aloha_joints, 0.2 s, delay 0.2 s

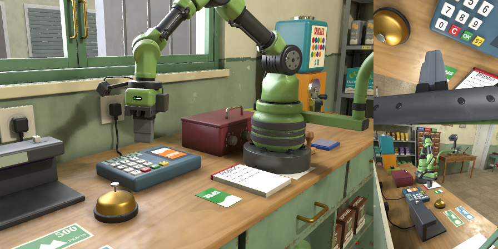R joints 17 49 85 -13 49 27, 366 -113 926, 6 -2 -100, -83 -55 -4, 0. Camera 801 429 1107, -70 -67 -22, -69 72 0
[0.298, 0.857, 1.488, -0.228, 0.858, 0.467, 0.00]

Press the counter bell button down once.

[0.175, 1.166, 0.836, -0.337, 1.222, 0.151, 0.00]
